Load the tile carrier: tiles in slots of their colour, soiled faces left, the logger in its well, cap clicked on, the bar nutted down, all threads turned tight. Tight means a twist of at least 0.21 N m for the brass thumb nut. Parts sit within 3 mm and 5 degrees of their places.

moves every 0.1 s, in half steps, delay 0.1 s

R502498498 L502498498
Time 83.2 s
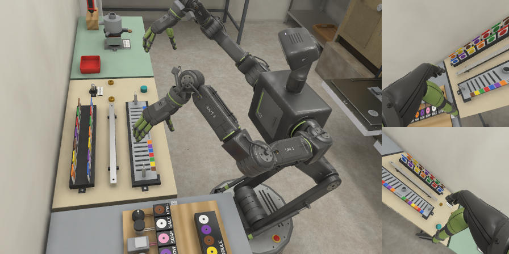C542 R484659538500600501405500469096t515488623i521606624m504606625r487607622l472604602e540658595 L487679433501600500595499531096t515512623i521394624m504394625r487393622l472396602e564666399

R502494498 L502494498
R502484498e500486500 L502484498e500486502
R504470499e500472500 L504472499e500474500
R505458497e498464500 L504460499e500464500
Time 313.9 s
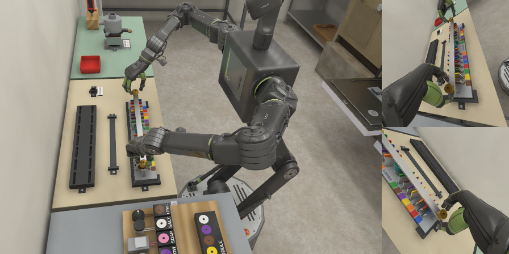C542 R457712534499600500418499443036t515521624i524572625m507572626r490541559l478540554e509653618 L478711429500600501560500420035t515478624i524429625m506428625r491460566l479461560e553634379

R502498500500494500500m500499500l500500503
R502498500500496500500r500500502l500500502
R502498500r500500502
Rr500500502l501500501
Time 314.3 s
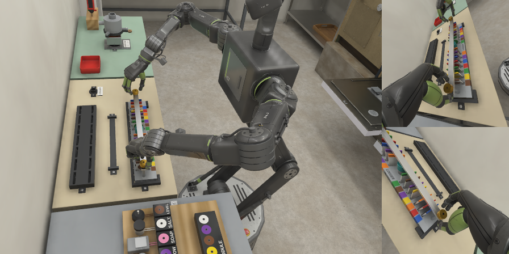C542 R457712534499600500420499440035t515522624i524572625m507572626r490540563l478540558e509653619 L478712429500600501560500420035t515478624i524429625m506428625r491460566l479461560e553634379

Rr500500502l501500501
Rr500500502
Rt500505500i500496500m500494500l500499501 L502498498t500496500i500504500m500504500
R504498499500502500500
R505498497500504500500t500505500i500496500m500494500 L503498496500502500500t500496500i500504500m500504500
R502498498500504500500t500504500i500496500 L505498497500504500500t500496500i500504500m500504500
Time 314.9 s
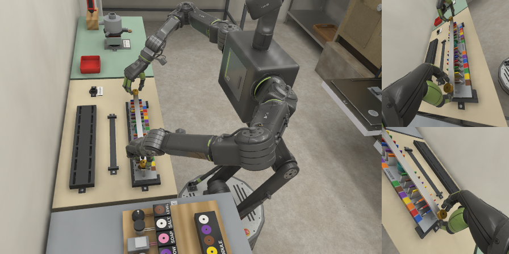C542 R457712534499600500420500440028t515525624i524569625m507567626r490540566l478539559e509653619 L478712429500600501560500420029t515475624i524432625m506431625r491460566l479461560e553634379

R502498498500504500500t500503499i500499500m500498499 L502498498500504502500t500498500i500501500m500501500
R502498498500504500500t501509497i499497499m499495497r500500498l501501498 L502498500500506502500t501487497i499506499m500506498r500500498l500500498
R502498500500506500500m499495498r500500497 L502498500500508500500t502478493i499510497m500510496r500500497l500500497
R502498500500520500500t501505499i500499500m500496499r500500497l501501497e491496494 L502498500500518500500t502478492i499511496l501500497
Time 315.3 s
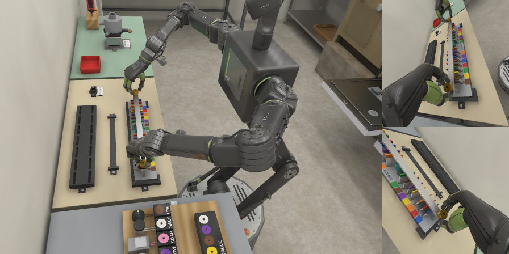C542 R457712534500600500418500443023t515528624i524566625m506565625r490540566l479539559e509654618 L479712429500600500557501418023t515472624i524434625m506434625r491460565l479461559e553635378

R502496500500536500500t501508498i500497499m500495498r500500497 L502498500500534500500t501480494i499511497m500510497r499500497l501500497
R502498500500554500500t501512497i499495499m500493497r500500497l500500498 L502498500500554500500t501482494i498510497m500509497r499500497
R502498498500572500500t501513496m500492497r500500497l500500498 L502498500500572500500t501484495i498509498m500508497r500500497l500500498
R502498498500590500500t501513497i499494499r500500497l500500498 L502498500498590500500t501486496i499507498m500507498r500499497l500500498
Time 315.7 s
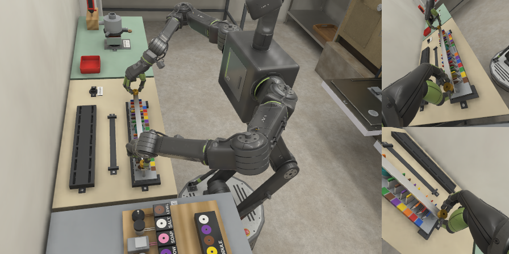C542 R457712534500600500406500466021t515529624i524566625m506565625r490540562l479540556e505654616 L478712429500600501534501406020t516470624i524435625m506435625r490460561l479461556e550640379

R502498500500604500500t501514496m500491497l500501498e428514423 L502498502498604500500t500488497i499506499m500506498l500499498
R500498500500610500500t501515496i499493498r500501497l500501498 L504498503500610500500t500492498i499505499m500504499r500499497l500499498
R502500498500612498500t501516495i499493498m499490497l500501498e431492407 L504498503500612500500l500499498
R502500498500612498500t502515495i499494498m499492497l500501498e438460402 L504500503498612500500t500492498i499504499m500503499r500499498
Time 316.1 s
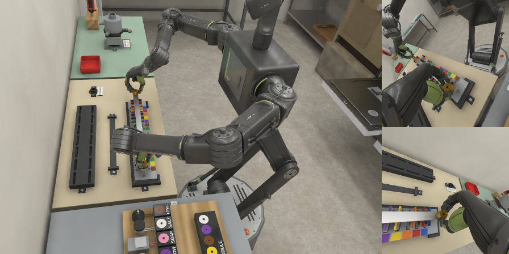C542 R457712534499600500408500539020t515529624i523565625m507564625r490540558l478541553e492657601 L478712429499600501461501408021t516471624i524435625m506435625r490459558l479460553e534645389

R502498500500610498500t502513497i500495499r500501499 L504498501498612500500t500493498i500503499l500499499
R504500501500610498500t502512497i500496499m500493498e464430415 L504498501498610500500t499493498m500502499r499499499e466502540
R504500501500612498500t502512497r499501499e474400417 L504500503498610502500t499494498e462484556
R502498500500614498500t501510497i499496499m500494498r499501499e486418428 L504498503498612500500t499491498r500499500
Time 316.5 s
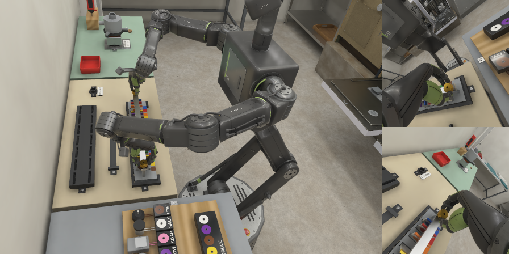C542 R457712534499600500467500595020t515529624i524565625m506564625r490542557l478542551e481647582 L478712429499600502405500468022t516472624i524436625m506435625r490458556l478459551e522646403

R502498500498614498500i499497499e491466453 L502498502496614501500t499488497i499504499m500503499e482464539
R502498502498612500500t500509498m500495498 L502498500498612502500t499486496i499506498m500505498e493458523
R502498502498610500500r500501500 L504498501498612502500
R502498500500610500500 L504498501498612502500l500499500
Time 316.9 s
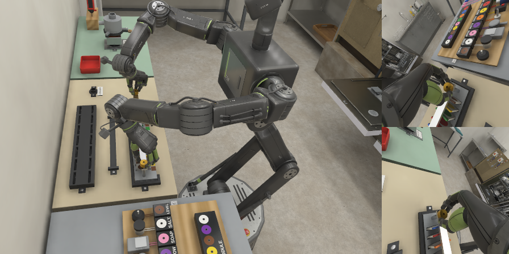C542 R457712534500600500551500586021t515529624i524565625m506564625r490542556l478542551e479638572 L478712429500600502413499550021t516471624i524435625m506435625r490457556l478459551e518638410

R504498501500610500500e504516523 L502498498498612502500
R504498501498610500500 L502498498500612502500i499507498m500506498
R504498501498610500500 L504498499500610502500
R504498501500610500500 L502496498500610502500
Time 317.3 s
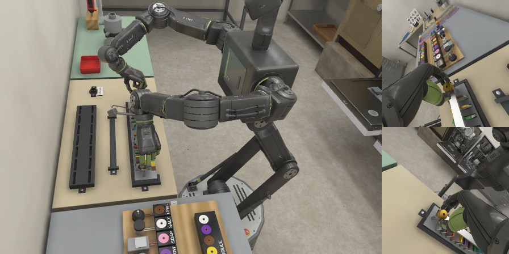C542 R457712534500600500598500519021t515529624i524565625m507565625r490543556l478542551e480642578 L479713430500600501480499598021t515470624i524435625m506435625r490457556l478458551e522631407

R504498501500608500500 L503496496500610500500t501487497m500507498r500500499
R502498500500608500500 L503498496500610500500
R502498500500610502500 L502498498500610500500e575520421
R504498501500610502500 L502498498500610502500e586536417
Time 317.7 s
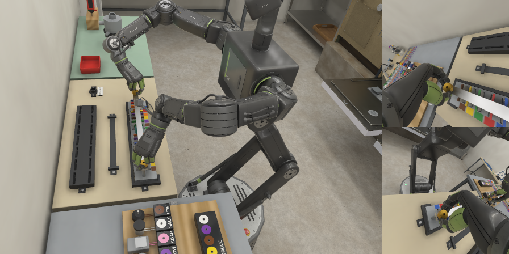C542 R457712534500600501580500440021t514529624i524565625m507565625r490543556l478542551e487643594 L479713429501600501560499580021t515471624i524436625m506435625r490457556l478458551e533627395

R504498499498608502500 L502498498500608502500t501491498i499504500m500504499
R504498499498596502500t503509497 L502498498500596502500t501493498i499503500m500503499e576534446
R504498499498580502500 L500498498500582500500e561542457
R502498498498562500500 L500498498500562500500t501495499i499503499m500502499
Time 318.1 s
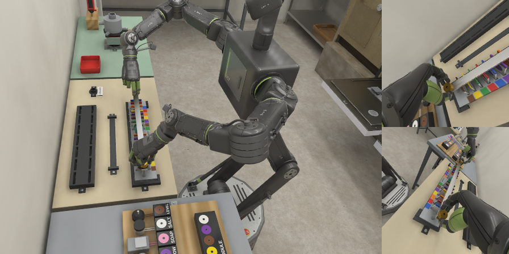C542 R457712534500600500512501401021t514529624i524565625m507565625r490543556l478542551e500642610 L479713429500600500599499513021t515471624i524435626m506435625r490457556l478458551e551633380

R504496499498544500500t502512497i499495499m499493498 L500498498500544502500t500496499i499502499r500500501l501501501
R504496499500522502500t502515496i499494498m499492497 L500498498500524502500r500501502
Rt502516496 Lt499495499r500501502l501501502
Ri499493498m500492497 Lt500492498i500504499m500502499l500500501
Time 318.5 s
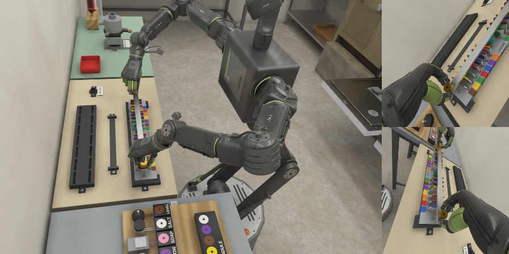C542 R457712534499600500478500402020t515529624i523565625m506564625r490543556l478542551e505641615 L479713429500600500597500478023t516472624i523435625m506435625r490458557l478459552e556636377

R502496498500500500500t502514496 Lt500490498m500503499r499499499l500500499
Rt501509498i499496500m500495499 Lt500492498i500503499r500499499l500500499
Rt500503500i500499500m500498500 L502496500t500498500i499501500m500501500r500500499
R502496498t500499500i500501500m500501500 Lt500502500i499499500m500499500r500501501l500500501
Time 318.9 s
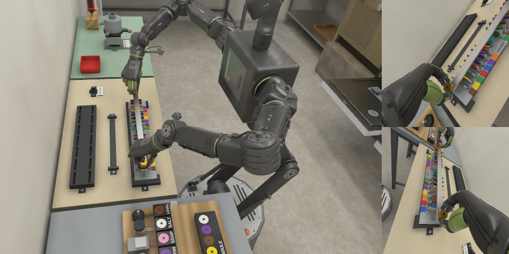C542 R457712534499600500478500403021t515529624i523565625m506565626r490543556l478542551e505641615 L479713429500600500597500478022t516472624i524435625m506435625r490457557l478459552e556636377

R502496498500496500500t500497499i500503499m500503499 L502496500500496500500t500504500i500497500m500497500
R502494500500488500500t500496499i500505499m500505499 L504496501500488500500t500505500i500495500m500495500
R502496500502470500500i500504500 L504498501502470500500
R502498500502450500500t500497500i500501500m500504500r500499502l500499501 L504498501500450500500t499503500i500497500m500497500r500500502l500500502
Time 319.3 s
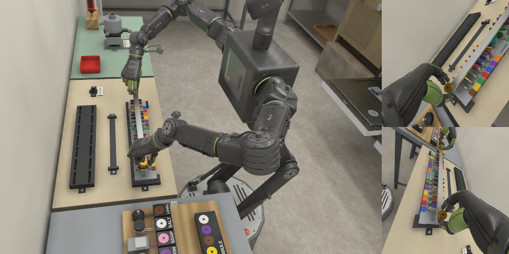C542 R457712534499600500485500401029t515525623i523569624m506569625r490543556l478542551e505641614 L479712429500600500599500485031t516476624i523431625m506431625r490458558l478459553e556636377

R502500500502426500500t500498501i500501501r500498503l501498503 L502500500500426498500m500498500r500501504l500500503
R502500500500404500500i500501501r500497504l501498506 L502500500500404498500r500500504l501502504
R500500498500394500500t500499501r500499506l500500504 L502500500500394500500r500500503
R500498498500390500500i500501500l500500502 L502498502500390500500r500500502l500500502
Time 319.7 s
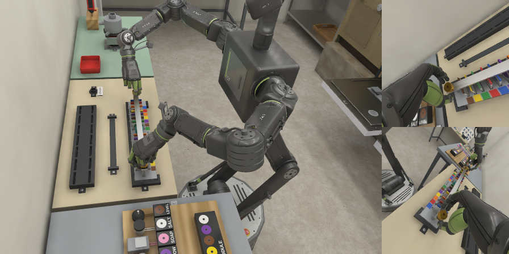C542 R457712534499600500544500410034t515522624i524571625m506571625r490540560l478539555e496643607 L479712429501600501590499545035t515478624i523429625m506428625r490459562l478460557e548638381

R502498498500388500500r500500504l500500502 L502498502500388500500r500500502l500500502e416506565
R504498501502388500500 L504498501500388500500r500500502
R504498501502390502500r500500502 L504500501500390498500e433500570
R504498499502390502500l501500501 L506500501501390496500r500501501l501500501e440476576
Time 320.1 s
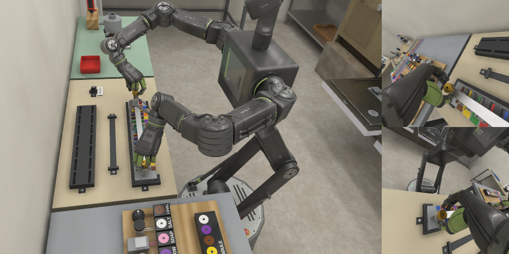C542 R457712534500600499597500474035t515522625i524572625m506571625r490540565l478540558e484645589 L479712429500600501526499596035t515478624i523429625m506428625r490459565l478461559e530640393

R502498500502388502500l501500501 L504496501498388498500r500501501e454470568
R502498500502388502500 L502496500500388500500e464482558
R502498500502388502500e489476453 L502498500500390500500e473502542
R502498498502390500500l500499501e495460462 L500498498500390500500
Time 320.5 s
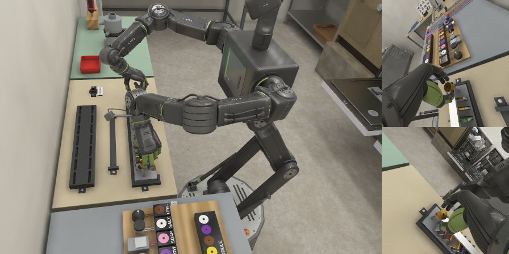C542 R457712534500600499583501555035t515522625i524572625m506571625r490540566l479540559e479643576 L479712430500600501445499583035t515478624i523429625m506428625r490460566l479461560e520636407

R504496499502390500500 L502500498502390500500
R504496499502390502500 L502498498502390500500
R502498498502390502500e508474512 L504498499500390500500
R502498500500390500500 L504498499500390500500
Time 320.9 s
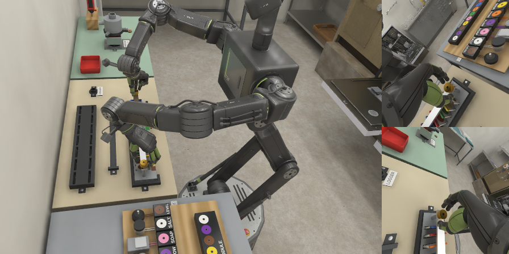C542 R457712534499600500514500599035t515522625i524572625m506571625r490540566l478539560e480636572 L478712430500600501401500513035t515478624i523429625m506428625r490460566l479461560e518641409

R504498501500390500500 L502498498502390500500
R504498501500390500500 L502498498502390500500e537504448
R502498500502392500500 L502500498500390500500
R502498500500392502500e536512585 L502498498500390500500
